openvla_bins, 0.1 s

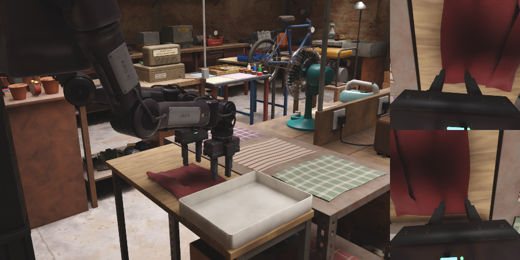R 84 143 1166, 1 96 29, 81 -17 57, 44. L -10 107 1290, 2 96 28, -81 18 -56, 44. Base. Camera 526, -3 -95 -30

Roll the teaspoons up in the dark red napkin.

130 129 130 129 128 127 103 130 129 130 129 128 127 101 128 128 128
